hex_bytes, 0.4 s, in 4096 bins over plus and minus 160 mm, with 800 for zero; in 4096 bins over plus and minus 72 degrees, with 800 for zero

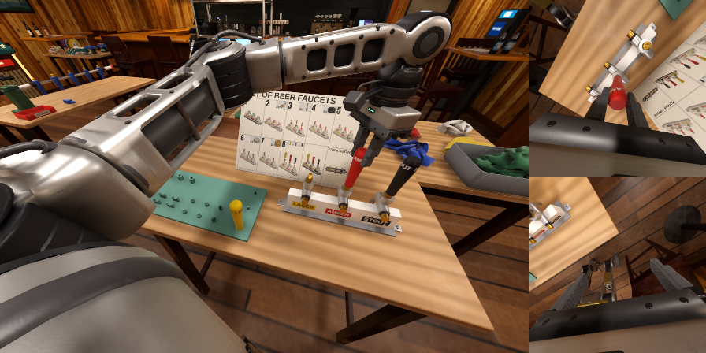R 423 144 35, 0 100 0, 82 0 -57, 110. L 219 234 327, 0 100 0, -19 0 98, 29. Base. Head 34 42. Camera 455, 0 67 74, 100 0 0

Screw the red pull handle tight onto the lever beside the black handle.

800800800800800800000800800800800800800987800800800800800
